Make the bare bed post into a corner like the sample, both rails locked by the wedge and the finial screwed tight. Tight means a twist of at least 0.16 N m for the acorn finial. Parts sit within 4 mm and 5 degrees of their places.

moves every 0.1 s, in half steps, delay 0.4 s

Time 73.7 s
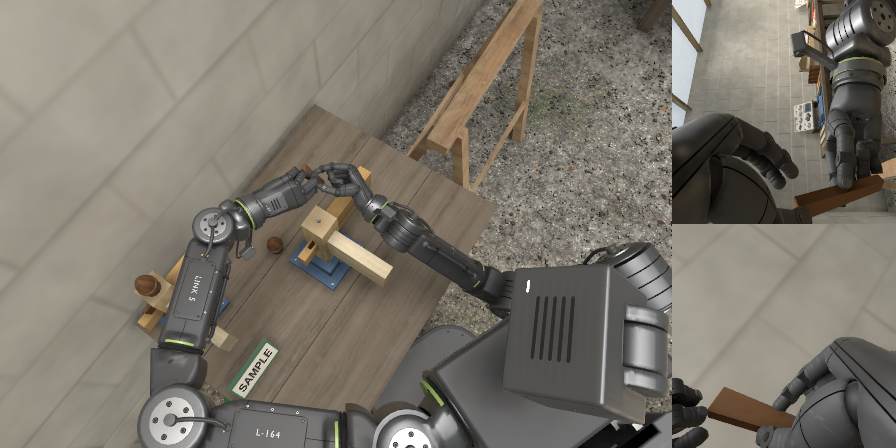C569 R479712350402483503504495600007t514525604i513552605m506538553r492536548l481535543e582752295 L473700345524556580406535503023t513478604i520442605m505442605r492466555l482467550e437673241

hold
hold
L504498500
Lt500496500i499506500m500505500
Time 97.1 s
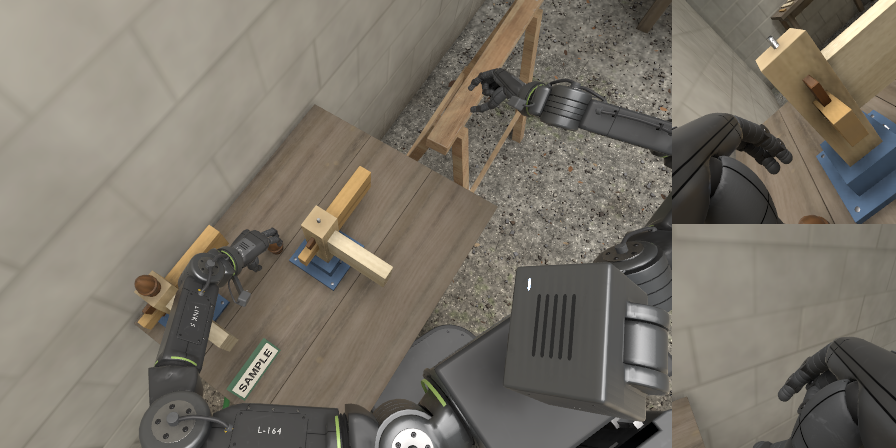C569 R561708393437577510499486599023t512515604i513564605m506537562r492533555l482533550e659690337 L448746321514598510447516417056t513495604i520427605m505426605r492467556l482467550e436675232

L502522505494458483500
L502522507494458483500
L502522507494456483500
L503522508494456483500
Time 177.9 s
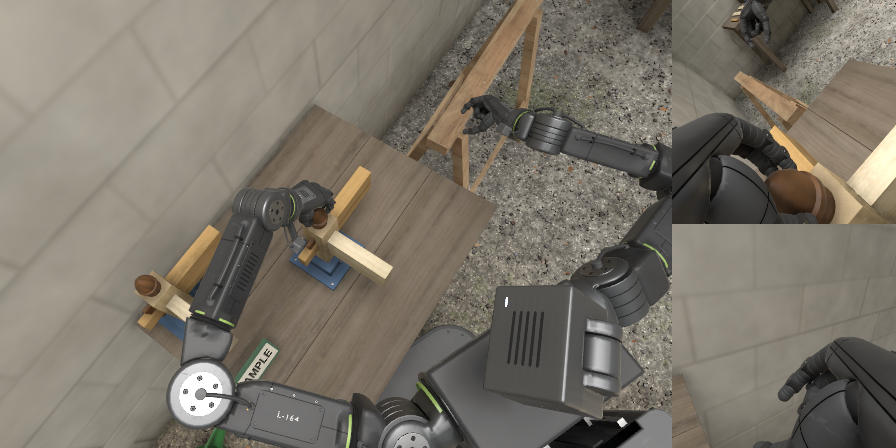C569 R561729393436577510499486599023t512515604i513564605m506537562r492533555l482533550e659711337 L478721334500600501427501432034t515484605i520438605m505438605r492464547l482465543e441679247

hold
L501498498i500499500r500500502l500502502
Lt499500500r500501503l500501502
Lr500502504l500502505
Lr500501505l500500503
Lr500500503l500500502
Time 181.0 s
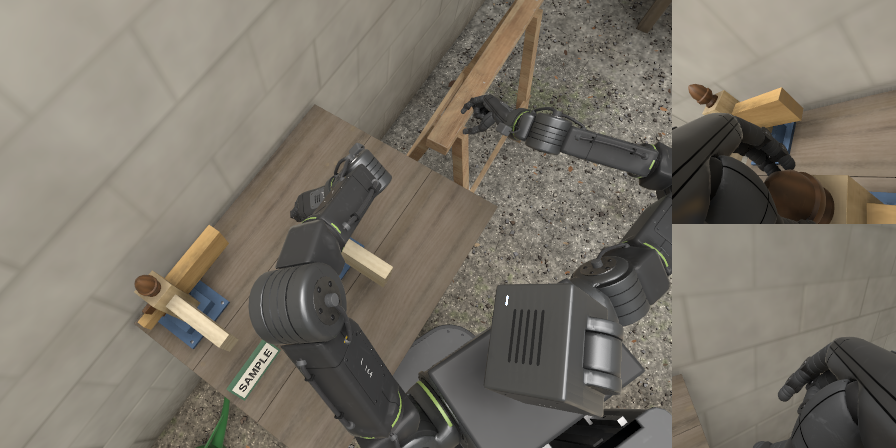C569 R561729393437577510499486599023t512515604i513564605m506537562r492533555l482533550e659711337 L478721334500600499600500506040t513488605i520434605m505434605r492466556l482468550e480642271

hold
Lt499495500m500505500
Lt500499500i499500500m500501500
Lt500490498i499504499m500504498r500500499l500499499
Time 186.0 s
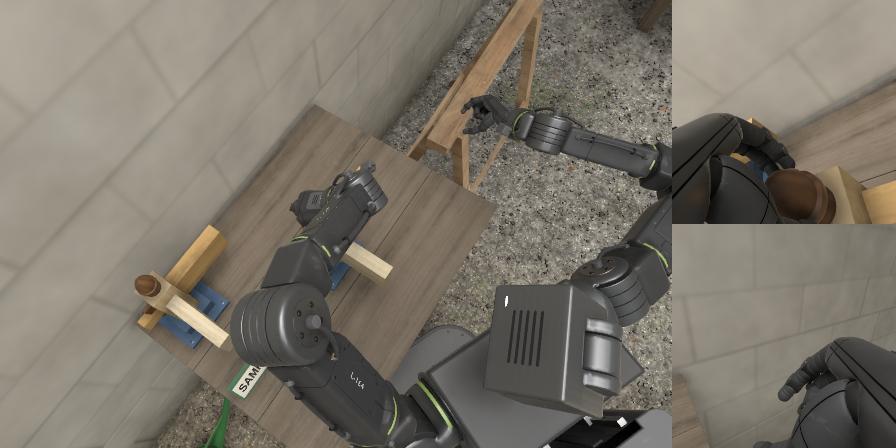C569 R561729393436577510499486599023t512515604i513564605m506537562r492533555l482533550e659711337 L478721333499600499596501471040t513488605i520435605m505435605r491465552l482467547e475641264

Lt500497500i500503500m500502500r500501502l501501501
Lt500495500i500505500m500505500
Lt500495500
Lt500495500i500505500m500505500
Lt500496499i500501500m500501500
Lt501488497i499505499m500505498r500500498l500500499
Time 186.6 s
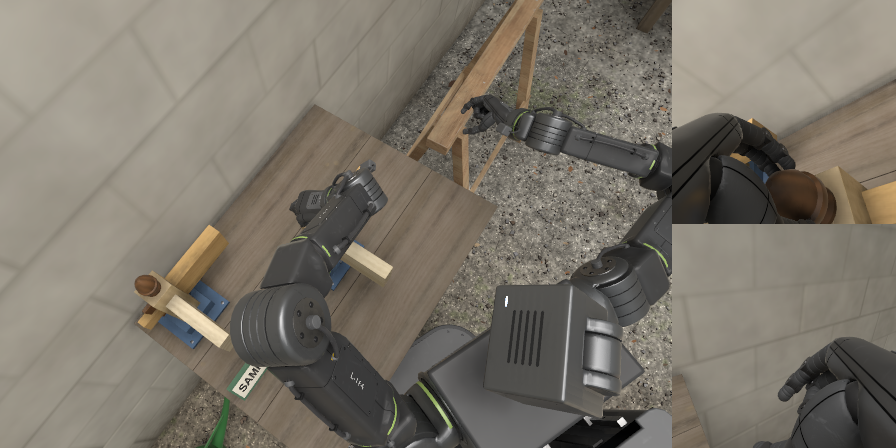C569 R561729393436577510499486599023t512515604i513564605m506537562r492533555l482533550e659711337 L478721334499600499596501471036t513485605i520437605m505437605r491466555l482467550e475641264

Lt502479495i499509498m500508497l500500498
Lt502477494i499511498m500510497r500500497l501500498
Lt502477494i499512497m500511497l501499498
Lr500500498l501499498
Lr500500498l500500498
Lr500500498l500500498
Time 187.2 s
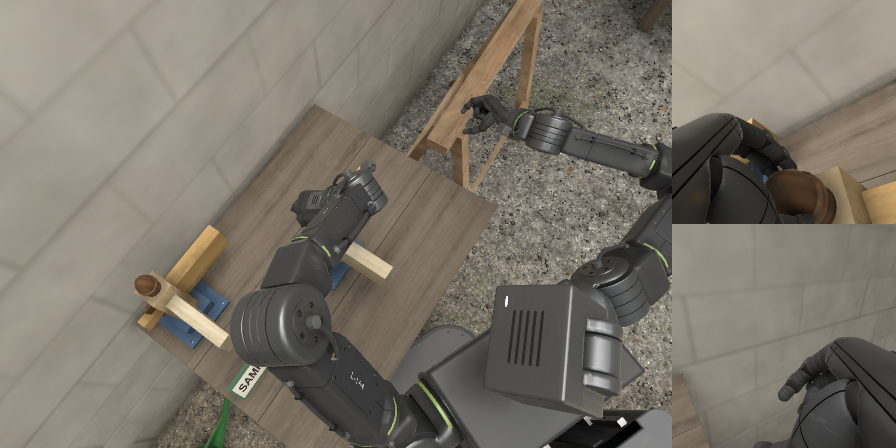C569 R561729393436577510499486599023t512515604i513564605m506537562r492533555l482533550e659711337 L478721333499600499596501471030t513482604i520439605m505439605r491466553l483467548e475641264

hold
Lr500500498l500500498
hold
L501500498500512500500
L501500498500532500500r500499498l500499499
L501500498500550500500
L499500497500560500500e436528460
L499500497501556498500e429540461
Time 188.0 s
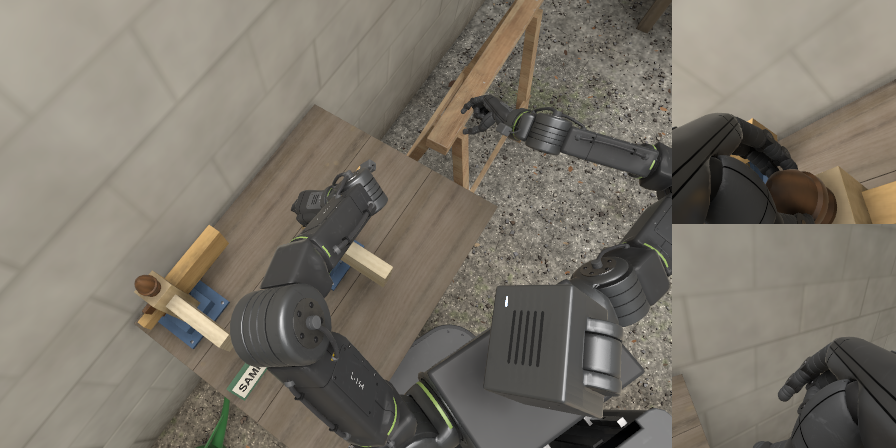C569 R561729393436577510499486599023t512515604i513564605m506537562r492533555l482533550e659711337 L478720334499600499596501471030t513482605i520440605m505440605r492466549l482467544e475641264

L499500497500494500500e507498505
Lt495478493r500499499l500499499
hold
hold
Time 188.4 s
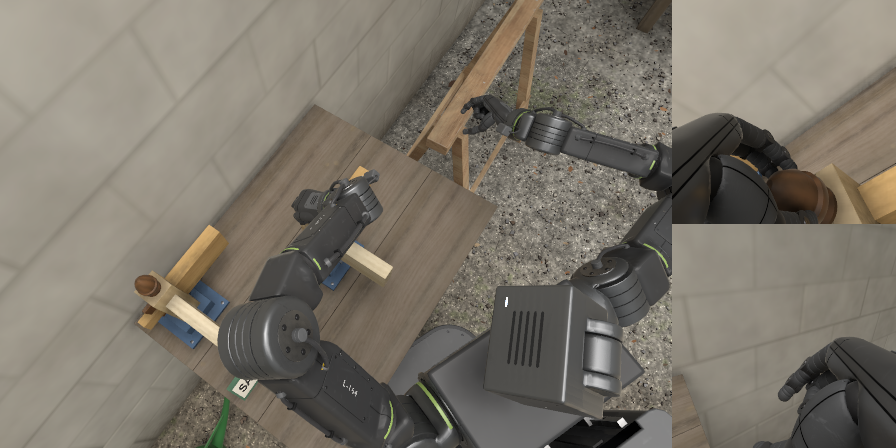C569 R561729392436577510499486599023t512515604i513564605m506537562r492533555l482533550e659711337 L478720333498600499582501443029t518481605i520439605m504440605r492465548l482466543e467644258

hold
L497500497501510498500
L499500497500520500500e474514490
L499500497500528500500t497479493r500499500e459524484
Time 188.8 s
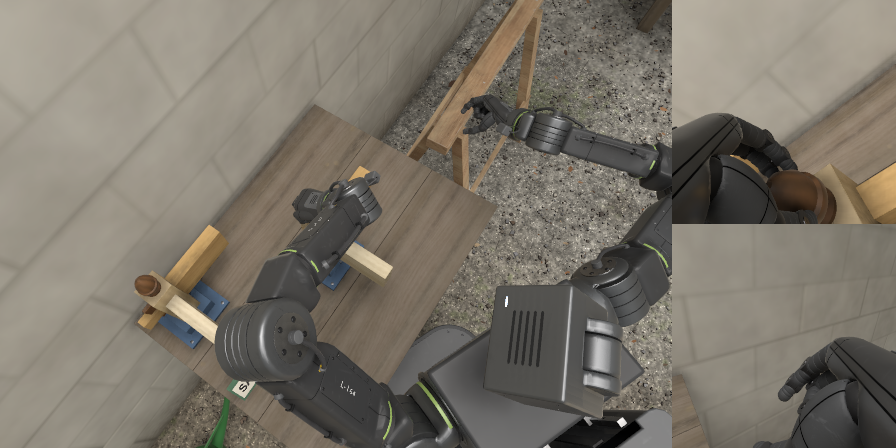C569 R561730393436577510499487599023t512515604i513564605m506537562r492533555l482533550e659711337 L478720334498600499588501452029t514481604i520440605m504439605r492465547l481465542e471642260

L499500497500528500500
L499500497501520498500
Lt494478494
hold
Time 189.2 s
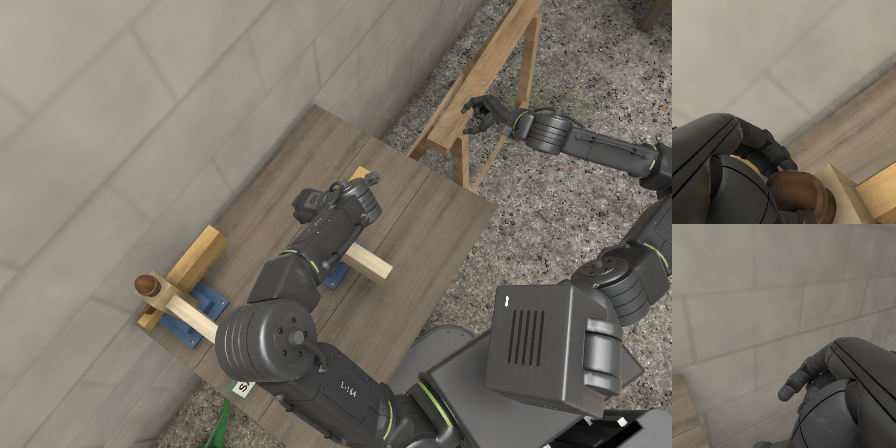C569 R561729393436577510499486599023t512515604i513564605m506537562r492533555l482533550e659711337 L478720334498600499584501445029t516481604i520440605m504440605r492464547l481465542e468644259

hold
L501500498500502500500t492478493
hold
Lt495489497i500506499m501505498
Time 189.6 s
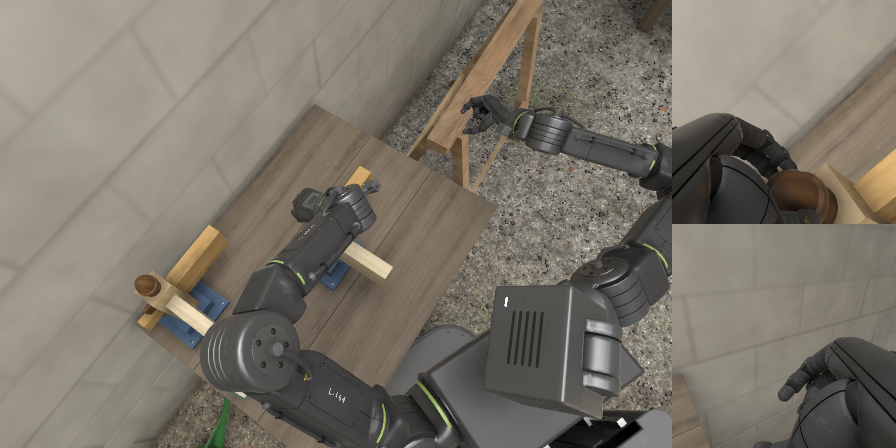C569 R561729393436577510499486599023t512515604i513564605m506537562r492533555l482533550e659711337 L478720334498600499579501439029t516482604i520440605m504440605r492464547l481465542e465645257

Lt501500500i500501500m500501500
Lt501501500i500499500m500499500
Lt501501500i500498500m500498500
Lt500502500i500498500m500497500
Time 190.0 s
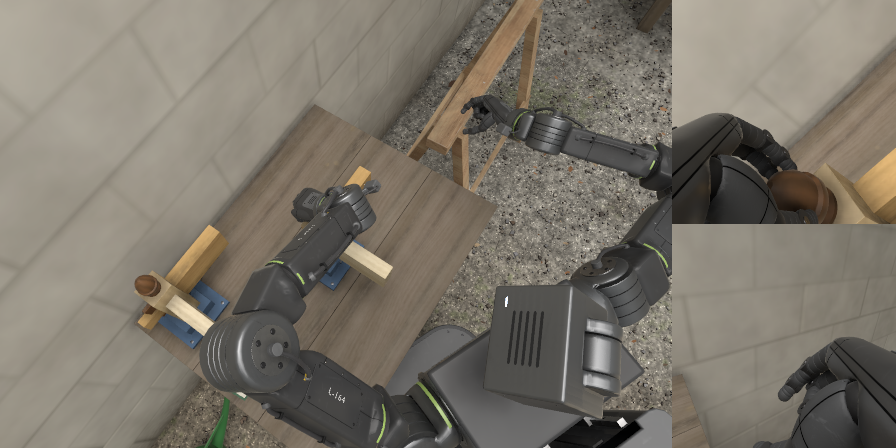C569 R561729393436577510499486599023t512515604i513564605m506537562r492533555l482533550e659711337 L478720334498600499579501439030t516482605i520439605m504440605r492464547l481465542e465645257

Lt500502500i500497500m500497500
Lt498505500i500496500m500496500r500501503l500501503
Lt497503500i500498500m501497500
Lr500502506l501502505
Lt498500500r500500503l501501502
Lr500500503l500500501
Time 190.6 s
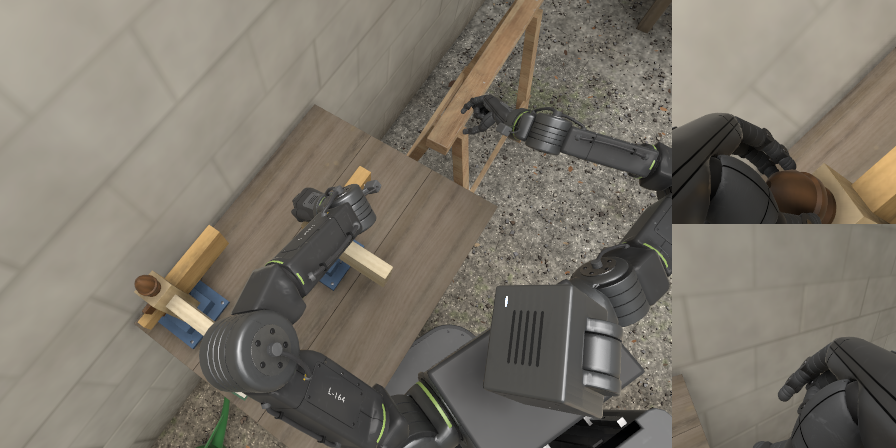C569 R561729393436577510499486599023t512515604i513564605m506537562r492533555l482533550e659711337 L478720334498600499578501438038t516486605i520435605m504436605r492464547l481465543e465645257

Lr500500502l500500501
Lt499500500
Lr500500502
Lr500500501l500500501
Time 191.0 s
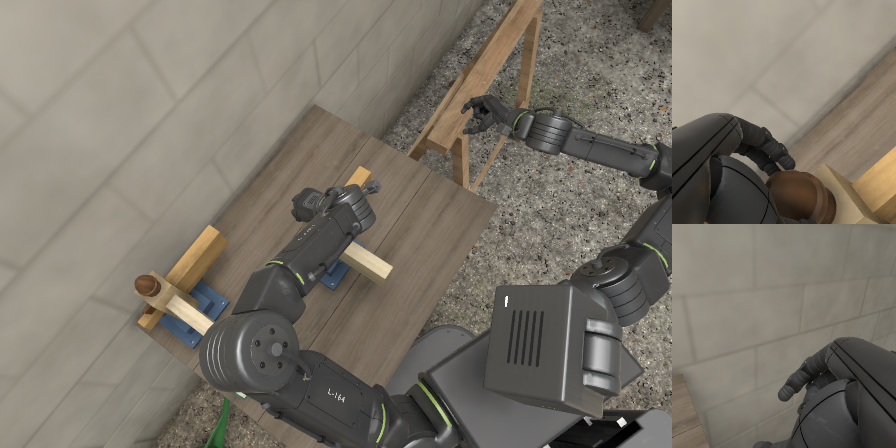C569 R561729393436577510499486599023t512515604i513564605m506537562r492533555l482533550e659711337 L478720334498600499578501438041t513488605i520435605m505434605r492465553l482467547e465645257

Ll500500501
Lt500497500i500503500m500503500r500501501l500500502
Lt500495500i500505500m500505500
Lt500495500
Lt500495500i500505500m500505500
Lt499500500i500499500m500505500
Lt500495499i500502499m500502499
Lt501486497i499506499m500505498r500500498l501500498
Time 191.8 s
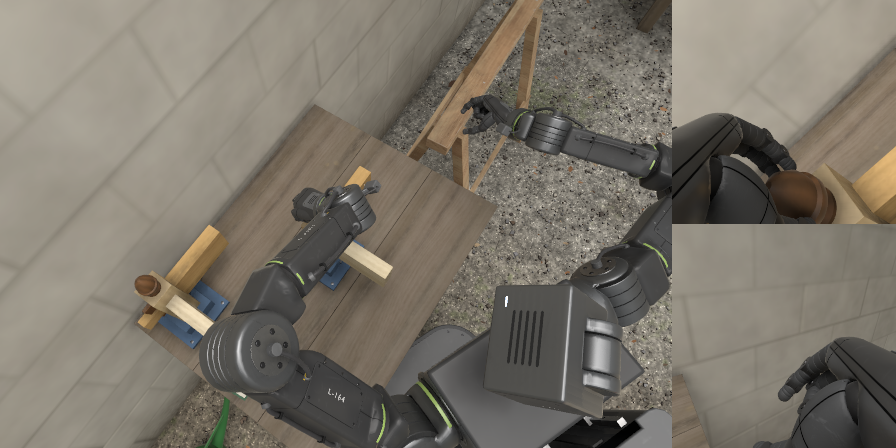C569 R561729393436577510499486599023t512515604i513564605m506537562r492533555l482533550e659711337 L478720334498600499578501438033t513484605i520438605m505438605r492466556l482467550e465645257

L500500496t502479495i499510498m500508497
Lt501484496i499507499m500507498r500500497
Lt501484496i499508498m500509497l500500498
Lt501484496r500500498
Lt501483496i499509498r500500498l500500498
Lr500500498l501499498
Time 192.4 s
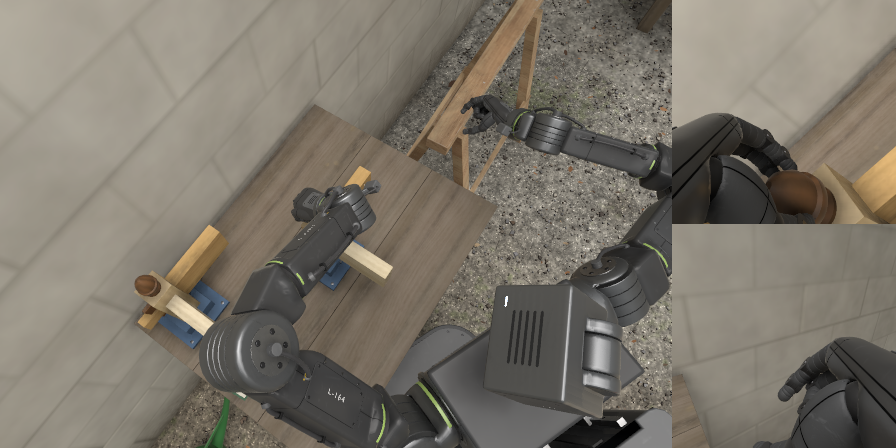C569 R561729393436577510499486599023t512515604i513564605m506537562r492533555l482533550e659711337 L478720334498600499578501438030t513482604i520439605m505439605r492466554l482467548e465645257

Lt501482495m500510497r500500498
Lr500500498l500500498
Lt501481495i499509498r500500498l500500498
L499500497500502500500i499510498
L499500497500514500500t501480495m500511497r499499499l500499499e478516491
L499500497500528500500m500511496e460530482
L499500497500538500500t501478494i498511498r500499499
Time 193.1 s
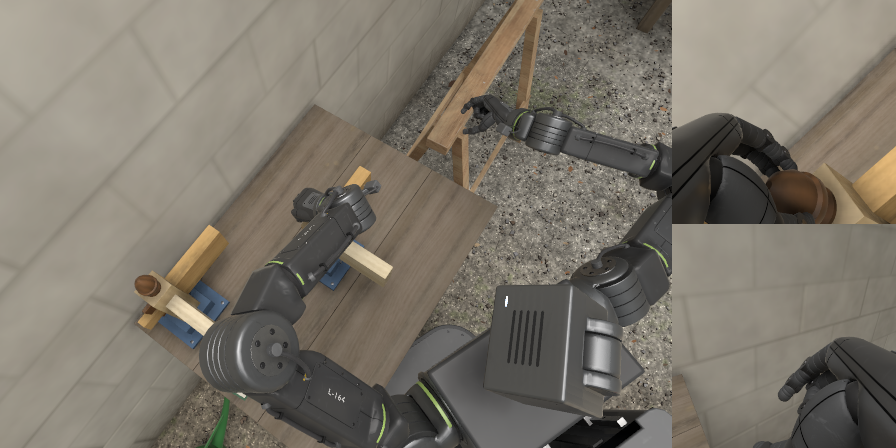C569 R561729393436577510499486599023t512515604i513564605m506537562r492533555l482533550e659711337 L478720334498600499579501438030t513482604i520440605m505439605r492467549l482466544e465645257

L499500497500542500500m500512496r500499499e453540473
L501500498501542498500t498478493r500499499e453544473
L501500498501540498500t496478493m501511496
L499500497501534498500
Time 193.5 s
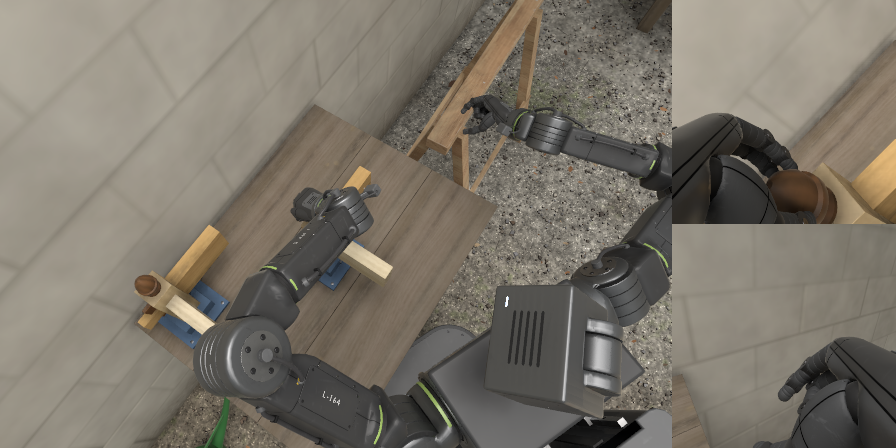C569 R561729393436577510499486599023t512515604i513564605m506537562r492533555l482533550e659711337 L478720333498600499571501429030t516482604i520439605m504440605r492466548l482465543e461649255

L500500496500526500500t493479493r500499499
L500500496500520500500
L499500497500516500500t490479494i500512497
L499500497500516500500
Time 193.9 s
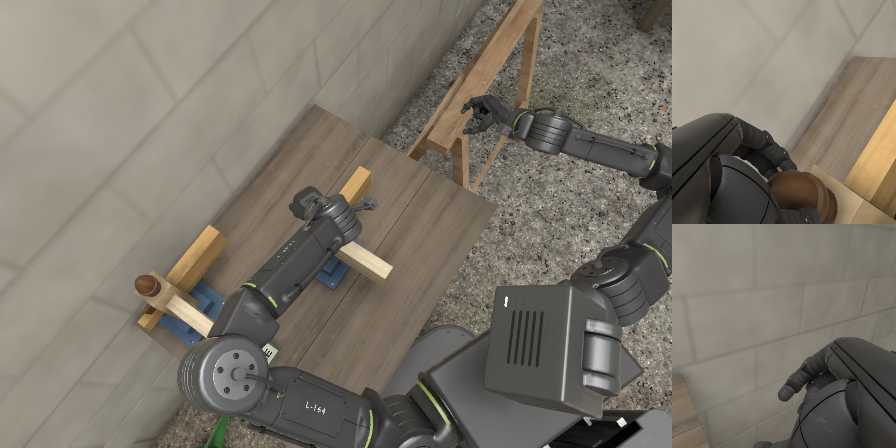C569 R561729393436577510499486599023t512515604i513564605m506537562r492533555l482533550e659711337 L478720334498600500553501415028t519481604i519440605m504441605r492465547l482465543e454654250

L500500496500514500500t489479493
hold
L500502496501506498500t488479493i499510498
hold
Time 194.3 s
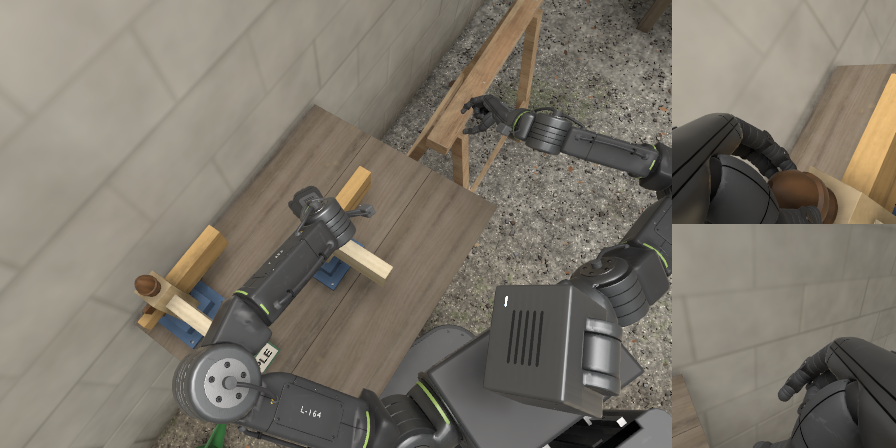C569 R561729393436577510499486599023t512515604i513564605m506537562r492533555l482533550e659711337 L478720334498600500544501410028t519481604i520440605m505441605r492464547l482465543e452656249

Lt487479493m501510497
hold
hold
L499500497500500500500
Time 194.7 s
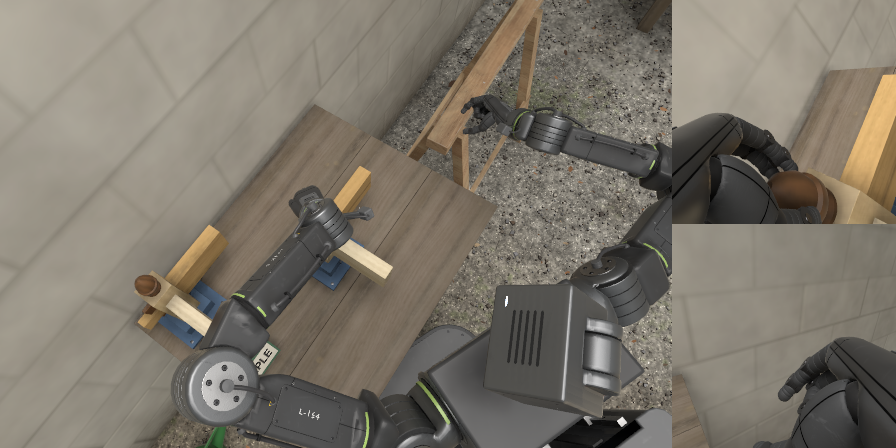C569 R561729393436577510499486599023t512515604i513564605m506537562r492533555l482533550e659711337 L478720334498600500541501409028t518481604i520440605m505440605r492464547l482465543e452657248

hold
hold
hold
L499500497500500500500
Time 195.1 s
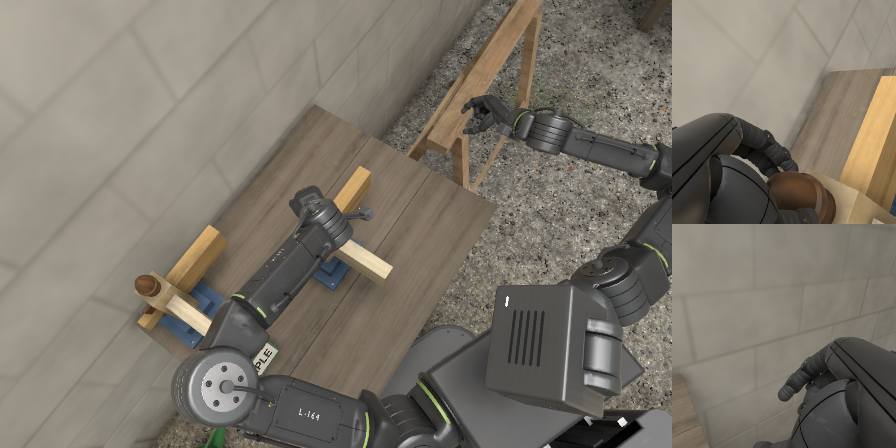C569 R561729393436577510499486599023t512515604i513564605m506537562r492533555l482533550e659711337 L478720334498600501541501409028t516481604i520440605m505440605r492464547l482465543e452657248

hold
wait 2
Lt494485496i500506499m501508498
Lt497496499i500502499m500502499
Lt500501500i500499500m500499500
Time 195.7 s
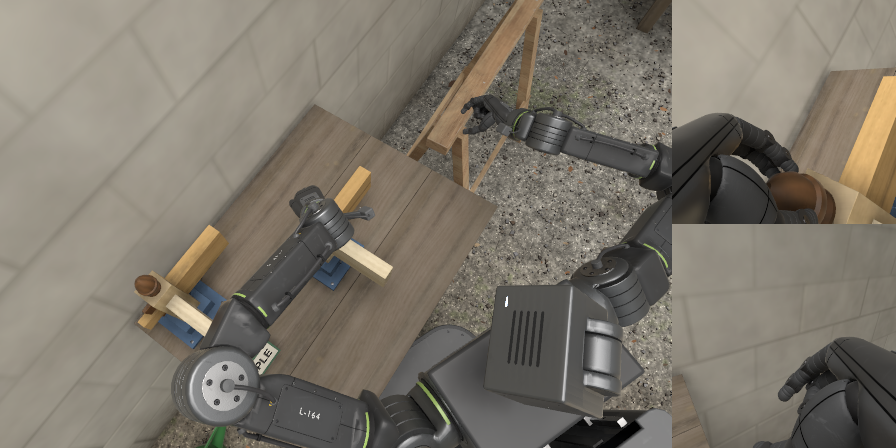C569 R561729393436577510499486599023t512515604i513564605m506537562r492533555l482533550e659711337 L478720334498600501542501409028t516481604i520441605m505440605r492464547l482465543e452656248

Lt499501500i499498500m500499500
Lt499501500i500498500m500498500
Lt499502500i500497500m500497500
Lt498506500i500494500m500493500r500500501l500500501
Lt497507500r500501503l500501503
Lt497504500m500497500r500502506
Lr500500504l500501504
Lr500500502
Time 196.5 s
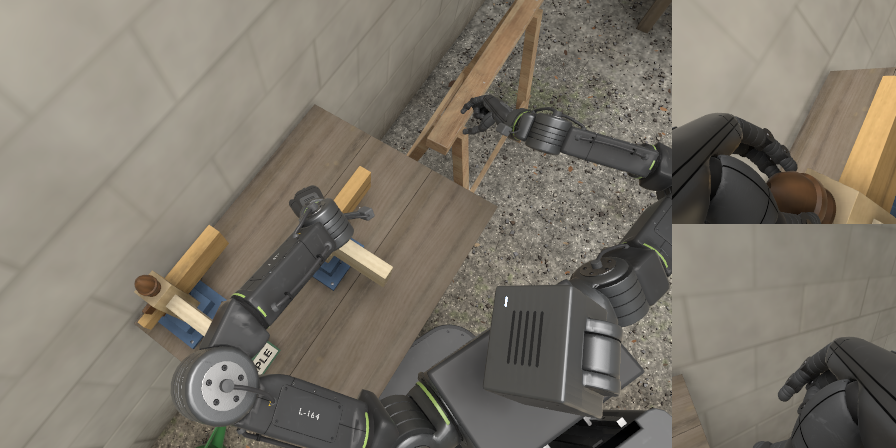C569 R561729393436577510499486599023t512515604i513564605m506537562r492533555l482533550e659711337 L478720334498600501541501409037t516486605i521436605m505435605r492464547l482465543e452657248

Lt499499500r500500502l500500502
hold
Ll500500501
Lr500500502l500500501
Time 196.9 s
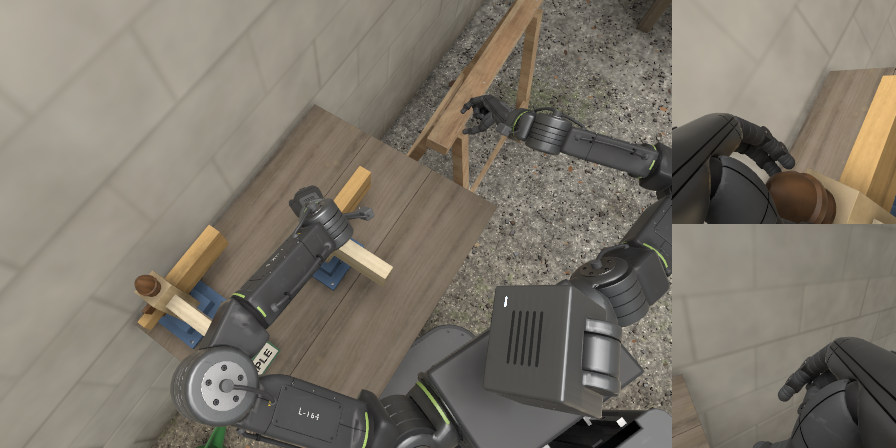C569 R561729393436577510499486599023t512515604i513564605m506537562r492533555l482533550e659711337 L478720334498600501541501409044t513490605i520433605m505432605r492465552l482467548e452657248

hold
Lt500501500i500499500l501501501
Lt500505500i500494500m500495500
L498500495500502500500r500501501
Lt500504500
hold
L497498497500502500500
L499498497
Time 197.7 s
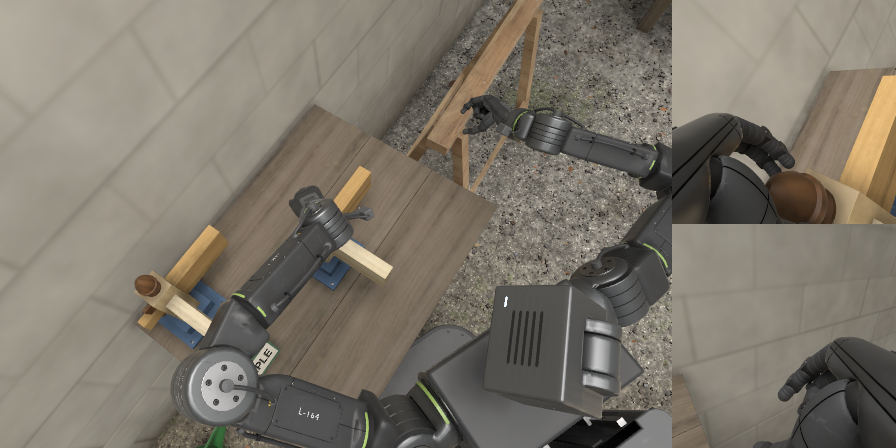C569 R561729393436577510499486599023t512515604i513564605m506537562r492533555l482533550e659711337 L478720334498600501541501409049t513491605i520430605m505430605r492466555l482467550e452657248

L499488497
L501472498
L501450496
L503434493
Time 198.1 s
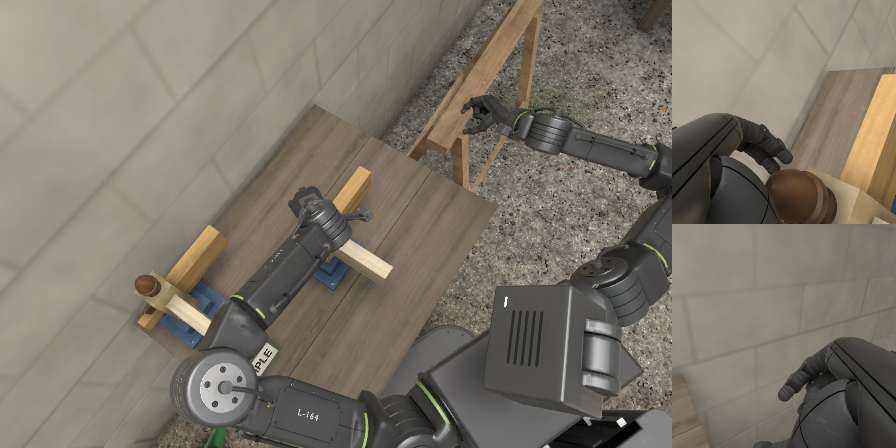C569 R561729393436577510499486599023t512515604i513564605m506537562r492533555l482533550e659711337 L478720334498600500540501408054t512494605i520427605m505427605r492467556l482468550e451657247

L510430469
L520436437e505480444
L530448408e501484425
L536456392e499490416
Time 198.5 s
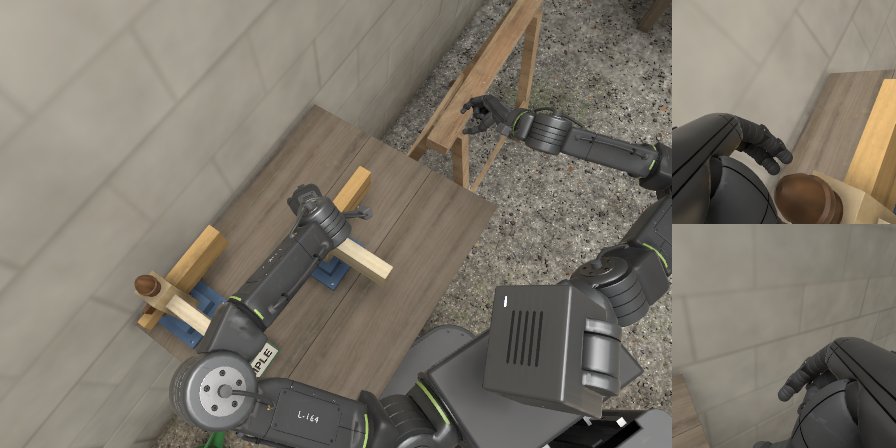C569 R561729393436577510499486599023t512515604i513564605m506537562r492533555l482533550e659711337 L478714333498600500540501408054t512494605i520427605m505427605r492467556l482468550e452655246

L538464388e499498416
L537468390
L534472402
L529476415
